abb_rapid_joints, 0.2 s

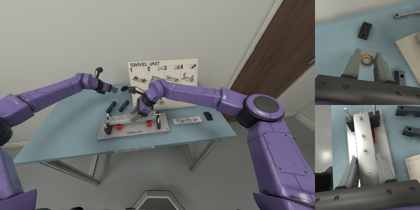R joints 102 17 81 88 109 60 -54, 475 132 951, -10 64 -76, 99 15 -1, 38. L joints 115 51 55 77 103 40 -17, 717 310 943, 65 -28 -71, -40 -92 -1, 31. Torso joints 660. Base. Camera 132 1 1378, 70 1 -71, 1 -100 0
T_ROB_R: MoveAbsJ [102.1,17.2,81.4,88.0,109.2,60.4,-54.1], vmax, fine, tool0;
T_ROB_R: g_MoveTo 37.6;
T_ROB_L: MoveAbsJ [114.8,50.6,54.9,77.1,103.1,39.5,-16.8], vmax, fine, tool0;
T_ROB_L: g_MoveTo 30.6;
Set_torso [660.2];
Set_base [0.0,0.0,0.0];

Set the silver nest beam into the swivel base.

T_ROB_R: MoveAbsJ [101.1,17.8,81.8,88.6,109.3,59.1,-54.3], vmax, fine, tool0;
T_ROB_R: g_MoveTo 27.5;
T_ROB_L: MoveAbsJ [115.0,50.7,54.8,77.4,102.9,39.5,-16.6], vmax, fine, tool0;
T_ROB_L: g_MoveTo 0.0;
